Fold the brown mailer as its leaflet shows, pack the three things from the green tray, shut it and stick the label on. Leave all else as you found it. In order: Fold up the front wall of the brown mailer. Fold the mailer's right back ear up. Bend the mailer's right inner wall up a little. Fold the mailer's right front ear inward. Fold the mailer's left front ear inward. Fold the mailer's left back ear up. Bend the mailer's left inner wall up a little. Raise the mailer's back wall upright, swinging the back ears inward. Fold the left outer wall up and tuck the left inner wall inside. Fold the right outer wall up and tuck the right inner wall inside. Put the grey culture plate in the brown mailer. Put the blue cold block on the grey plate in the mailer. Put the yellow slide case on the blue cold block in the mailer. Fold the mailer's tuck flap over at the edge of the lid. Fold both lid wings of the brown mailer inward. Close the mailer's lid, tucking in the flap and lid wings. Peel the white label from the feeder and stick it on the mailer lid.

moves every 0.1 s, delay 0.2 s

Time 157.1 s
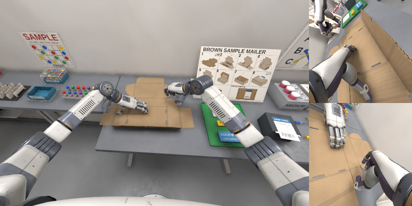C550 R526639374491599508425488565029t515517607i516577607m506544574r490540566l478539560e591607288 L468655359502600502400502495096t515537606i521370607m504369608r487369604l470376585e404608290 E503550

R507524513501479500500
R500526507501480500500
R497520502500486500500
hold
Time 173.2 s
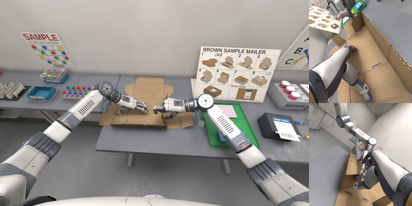C550 R503636341442582502418442502030t516516607i516577607m506544574r490540566l478539560e589620273 L468655359502600502400502496096t515537605i521370607m504370608r487369604l470376585e404608289 E503550

R486510483499492500500
R492508488499495500500t501500500
R496503495 L500508498
R502491508500499500500 L499490500498499501500
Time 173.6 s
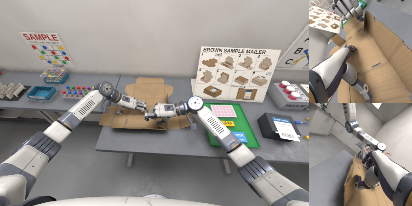C550 R496639333443582495419442492029t515517607i516577607m506544574r490540566l478539560e586621273 L468655359502600502400502496096t515537605i521370607m504369608r487369604l470376585e404608290 E503550

R505478519 L498469502499497499500m502503502
R508470524 L498448503501493494500t500498502m501501500
R507472521500501498500 L496441497502490489500t500502499m499498498
R505479517500504492500e507483519 L491448485503489486500t500503498m498498498
